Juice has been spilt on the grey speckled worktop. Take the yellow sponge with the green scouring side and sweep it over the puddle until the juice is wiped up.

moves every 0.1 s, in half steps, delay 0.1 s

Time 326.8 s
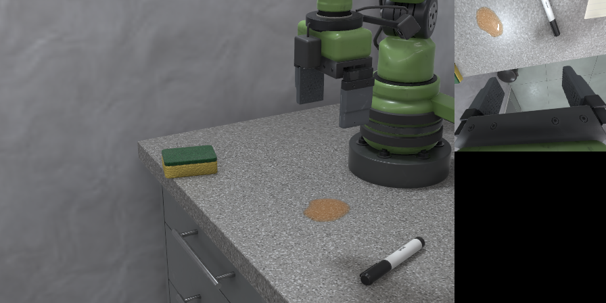C523 R534579463500600500544500410094

hold
R491506513
R477514534500502500500
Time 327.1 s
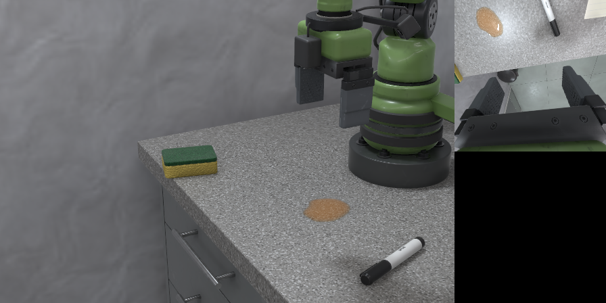C523 R533579463500600500544500410094

R458524564500506500500
R440532589500508500500
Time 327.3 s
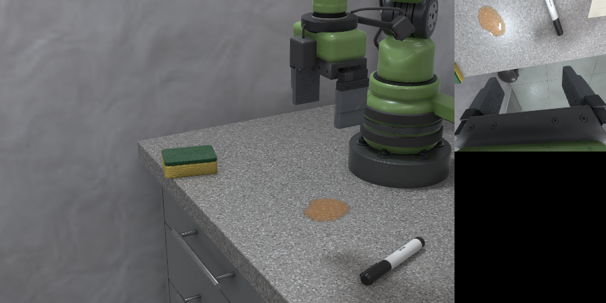C523 R531581466500600500543500410094

R428540606500510500500
R422544616500510500500
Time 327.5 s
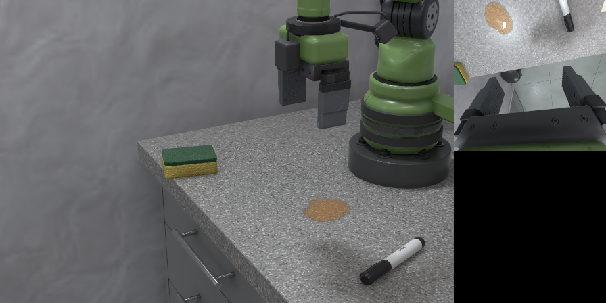C523 R526583473500600500541500409094

R420546621501510502500
R420546621501510502500
